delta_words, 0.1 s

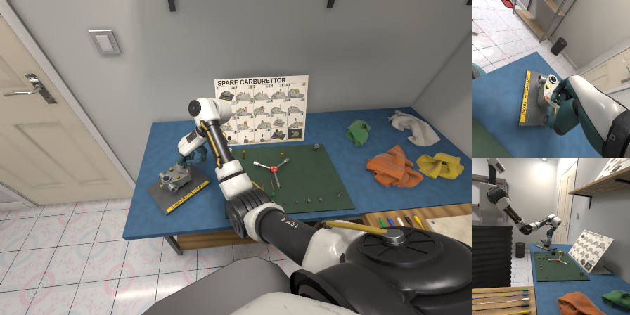R -150 562 447, -1 100 0, -94 -1 -35, 6, tips 18 32 106, 18 62 108, 7 44 74, -10 40 66, -21 40 59. Base. Head -26 49. Camera 694, 0 76 65, 100 -1 0

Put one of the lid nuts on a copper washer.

R right 48 up 3 away 10 cw 7 open 1t500499500i500500500m500500500r500500500l500500500 B500500500 E501500
